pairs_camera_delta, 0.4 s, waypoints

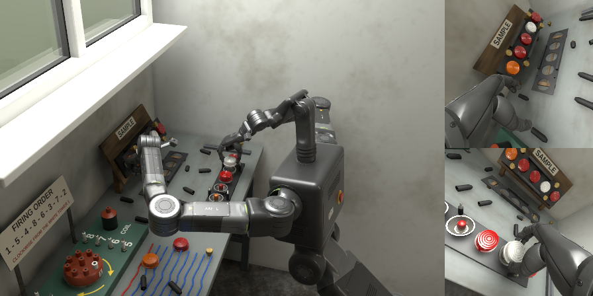R 32 49 1975, -2 86 50, -97 -14 20, 45, tips 15 15 124, 23 75 125, 6 75 125, -10 42 56, -22 42 51. L -293 109 1732, -2 86 51, 53 44 -72, 74, tips 15 -2 124, 24 -91 125, 6 -91 125, -10 -40 66, -21 -39 60. Base. Camera 1132, 2 -86 -51

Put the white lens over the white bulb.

R: position x=+1 y=+9 z=+8 rotation rx=+0.3 ry=+0.6 rz=+0.1 grip=-15 thumb thumb_x=+1 thumb_y=+16 thumb_z=-2 index index_x=-1 index_y=-7 index_z=-1 middle middle_x=+0 middle_y=-8 middle_z=-2 ring ring_x=+0 ring_y=+0 ring_z=+0 little little_x=+1 little_y=-1 little_z=+1 | L: position x=+0 y=+0 z=+0 grip=+1 thumb thumb_x=+0 thumb_y=+0 thumb_z=+0 index index_x=+0 index_y=+0 index_z=+0 middle middle_x=+0 middle_y=+0 middle_z=+0 ring ring_x=+0 ring_y=+0 ring_z=+0 little little_x=+0 little_y=+0 little_z=+0 | base forward=+0 left=+0 turn_left=+0.0
